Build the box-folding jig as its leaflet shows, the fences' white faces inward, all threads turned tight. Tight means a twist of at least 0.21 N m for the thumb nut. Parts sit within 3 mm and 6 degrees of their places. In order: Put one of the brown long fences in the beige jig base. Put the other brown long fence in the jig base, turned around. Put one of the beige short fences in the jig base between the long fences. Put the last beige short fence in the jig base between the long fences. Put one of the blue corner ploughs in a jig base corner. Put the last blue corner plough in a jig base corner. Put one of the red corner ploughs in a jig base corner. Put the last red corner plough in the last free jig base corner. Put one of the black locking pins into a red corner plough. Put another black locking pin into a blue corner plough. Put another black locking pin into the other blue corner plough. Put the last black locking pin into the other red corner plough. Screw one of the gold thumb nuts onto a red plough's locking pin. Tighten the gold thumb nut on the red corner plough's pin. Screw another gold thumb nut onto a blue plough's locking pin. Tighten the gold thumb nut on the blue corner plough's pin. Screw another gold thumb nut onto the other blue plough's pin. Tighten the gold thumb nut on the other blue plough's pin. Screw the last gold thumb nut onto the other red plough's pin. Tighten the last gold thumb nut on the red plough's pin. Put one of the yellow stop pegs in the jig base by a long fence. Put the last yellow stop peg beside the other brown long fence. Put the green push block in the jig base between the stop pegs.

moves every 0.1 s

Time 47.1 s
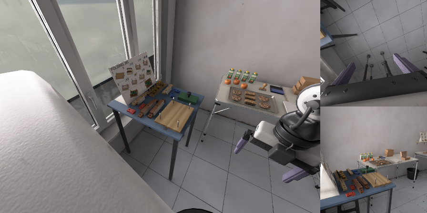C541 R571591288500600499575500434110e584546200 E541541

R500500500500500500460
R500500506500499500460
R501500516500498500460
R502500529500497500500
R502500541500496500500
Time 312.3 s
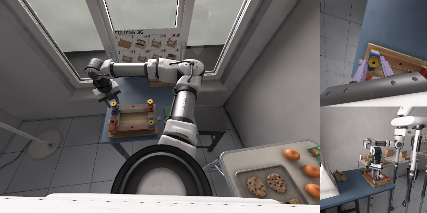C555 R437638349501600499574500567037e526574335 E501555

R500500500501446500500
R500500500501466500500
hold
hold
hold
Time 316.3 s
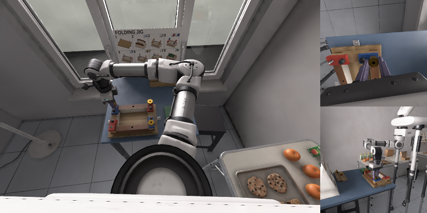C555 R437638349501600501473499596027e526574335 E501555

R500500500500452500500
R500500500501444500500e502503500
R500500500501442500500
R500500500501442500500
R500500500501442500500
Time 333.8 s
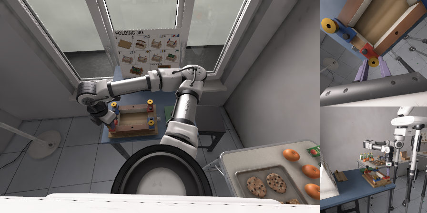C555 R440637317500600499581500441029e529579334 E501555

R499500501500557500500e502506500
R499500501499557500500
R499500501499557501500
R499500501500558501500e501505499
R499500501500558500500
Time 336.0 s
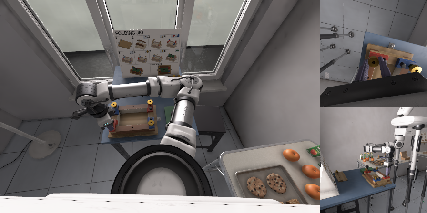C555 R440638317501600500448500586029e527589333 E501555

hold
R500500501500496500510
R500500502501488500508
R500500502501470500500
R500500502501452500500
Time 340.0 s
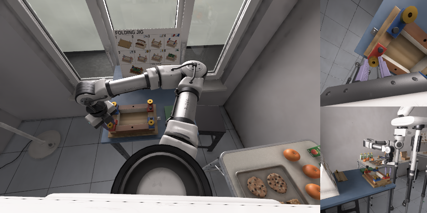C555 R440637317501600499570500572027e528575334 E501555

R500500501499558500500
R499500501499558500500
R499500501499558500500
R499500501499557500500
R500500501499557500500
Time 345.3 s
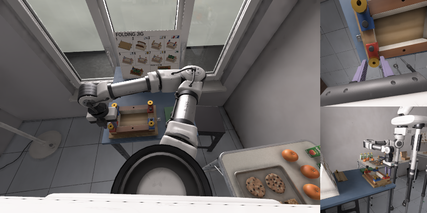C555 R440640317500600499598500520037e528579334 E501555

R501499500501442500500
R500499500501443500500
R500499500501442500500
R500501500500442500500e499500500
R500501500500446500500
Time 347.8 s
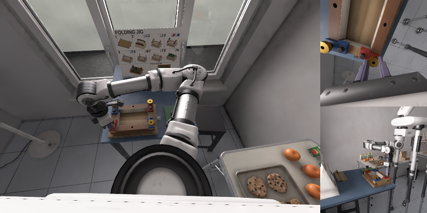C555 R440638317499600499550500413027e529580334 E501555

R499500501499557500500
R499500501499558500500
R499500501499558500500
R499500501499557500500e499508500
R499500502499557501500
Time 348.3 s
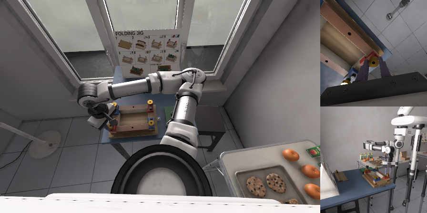C555 R440638317499600501447500415027e529582334 E501555

R499500502499558501500
R499500502499558501500
R499500502499557501500e499508499
R499500502499557500500
R500500502500558500500
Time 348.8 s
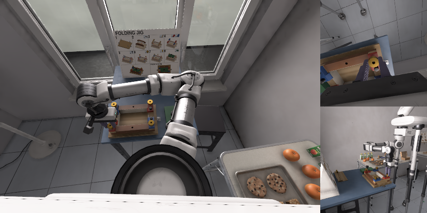C555 R440638317500600501400500507027e528585333 E501555

R500500502500558500500
R500500502500557500500e498510499
R500499502500553500500
R500499502500534500500
hold
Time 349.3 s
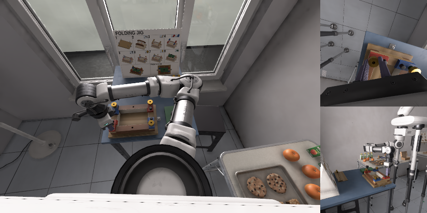C555 R440638317501600501447500585027e527589333 E501555

R500499502500502500500
hold
R500500500
hold
hold
hold
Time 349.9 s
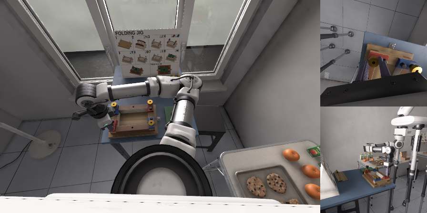C555 R440638317501600501448500586027e527589333 E501555

R500500501500496500510
R500499502500489500500
R500499502500470500500
R500500501500452500500
R500500500501444500500
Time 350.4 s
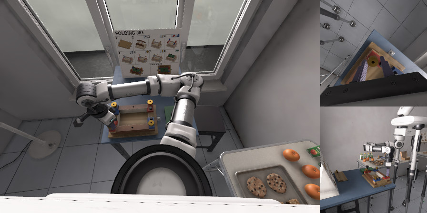C555 R440638317501600501412500547037e527587333 E501555

R500500500501442500500
R500500500500442500500e503495500
R500500500500442500500
R500500499501442500500
R500500499501442501500e501497499
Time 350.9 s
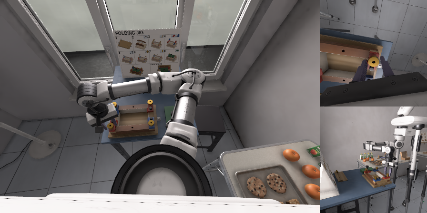C555 R440638317499600501418500443037e528583333 E501555

R499500500500442501500
R500500500501442500500
R500500500501442500500
R500500499501442500500e500497500
R500500500501442500500
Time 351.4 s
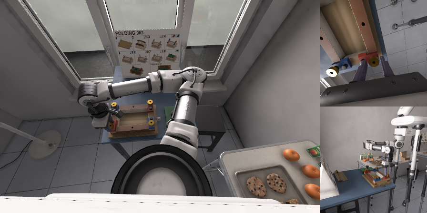C555 R440639317499600500513500401037e529581333 E501555

R500500500500442500500
R500500500500442500500
R500500500501442500500e499499500
R500500500501442500500
R500500500501443500500
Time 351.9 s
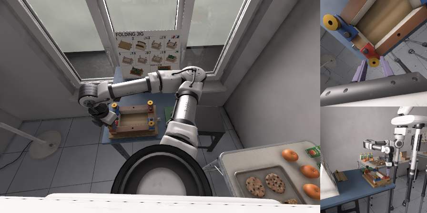C555 R440640317500600499594500466037e528580334 E501555

R500500500500443500500e499498501
R500500500500442500500
R500500500501442500500
R500499500501442500500
R500500500501442500500
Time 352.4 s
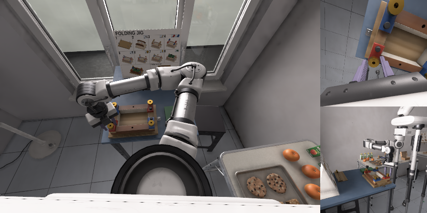C555 R440638317501600499573500568037e528576334 E501555

R501500500501442500500e501501500
R501500500500442500500
R500500500500446500500
R499500500501467500500
R500500500501488500500
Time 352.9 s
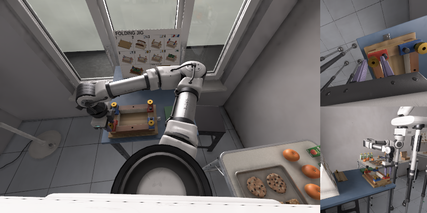C555 R440638317501600500498500600037e527576334 E501555

R500500500500498500500
hold
R500500500500502500477
R500500500500507500500
R500500500500516500500
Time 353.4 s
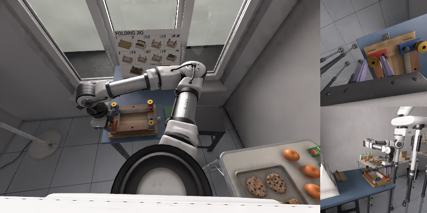C555 R440638317501600500505500600037e527575334 E501555

R500500500499533500500
R500500500499549500500
R500500501499556500500e501504500
R500500501499557500500
R500500501499557500500e500506499
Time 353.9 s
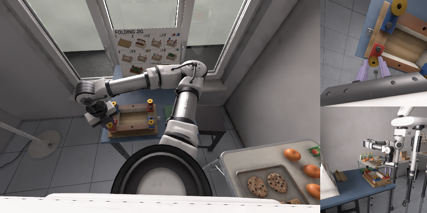C555 R440637317501600499584500555027e528575334 E501555

R500500501499558500500
R500500501499558500500
R500500501499557500500
R499500501499557500500e501507499
R499500501499558500500
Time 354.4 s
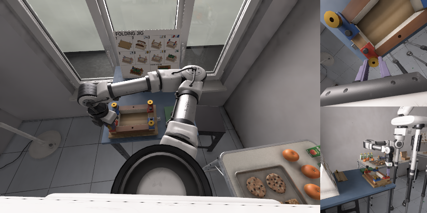C555 R440640317500600499588500452027e528580334 E501555

R499500501499558501500
R499500501499558501500
R499500501499557500500
R499500501499557500500
R499500501499558500500
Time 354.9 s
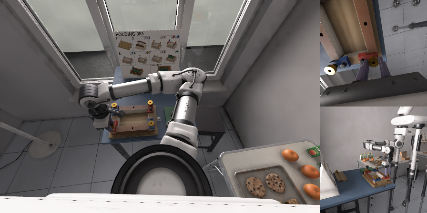C555 R440640317499600500498500400027e529582333 E501555

R499500501499558500500e500509500
R499500501499557501500
R499500502499557501500
R499500502499557501500
R499500502499558501500
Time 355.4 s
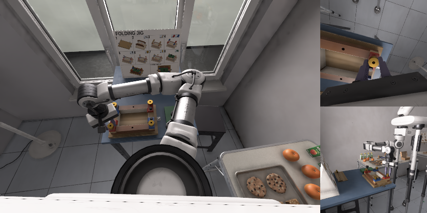C555 R440639317500600501411500455027e528583334 E501555

R499500502499558501500e499509499
R499500502499558501500
R500500502499557501500
R500500502500557500500
R500500502500558500500
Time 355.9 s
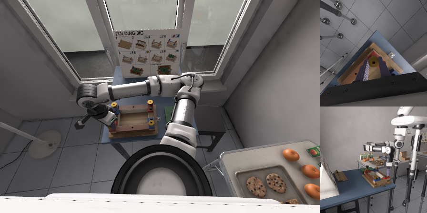C555 R440639317501600501418500558027e528587333 E501555

R500500502499554500500e499510499
R500500502499534500500
R500500502500512500500
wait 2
R500500500500500500500
hold
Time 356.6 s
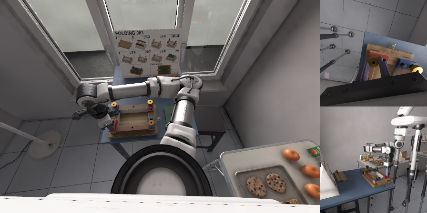C555 R440639317501600501449500586027e527589333 E501555

hold
hold
R500500501500496500510
R500500502500488500500
R500500502501470500500
R500500502501452500500
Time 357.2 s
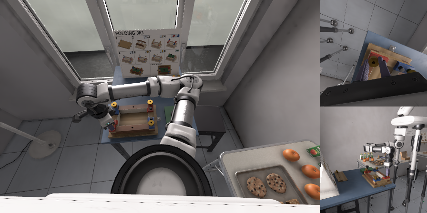C555 R440639317501600501431500572032e527588333 E501555

R500500501501443500500
R500499500501442500500
R500500499501442500500e501496500
R500500500501442500500
R500500500500442500500
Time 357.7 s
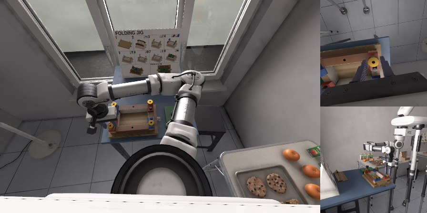C555 R440638317500600502404500472037e528584333 E501555

R500500500500443500500
R499500499501443500500
R500500500501442500500e501497500
R500500500501442500500
R500500500500442500500
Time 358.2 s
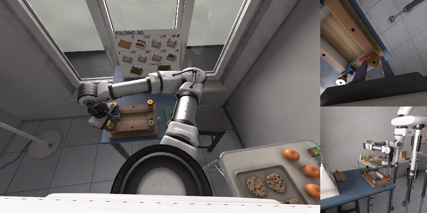C555 R440639317499600500480500402037e529581333 E501555

R500500499500442500500
R500500500501442500500
R500500500501442501500e500500499
R500500500500442500500
R500500500500442500500
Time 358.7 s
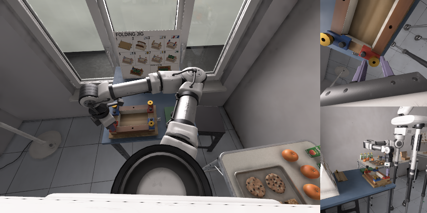C555 R440641317499600499578500437037e529581333 E501555

R500500500501442500500e498498501
R500500500501443500500
R500500500501443500500
R500499500500442500500
R501500500500442500500
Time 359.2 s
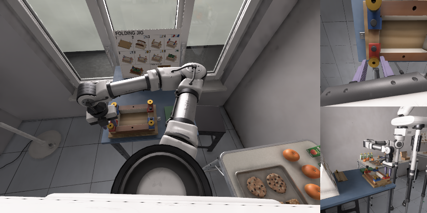C555 R440639317501600499592500540037e528577334 E501555

R500500500501442500500
R500500500501442500500e499498501
R500500500501442500500
R500500500501446500500
R500500500500467500500
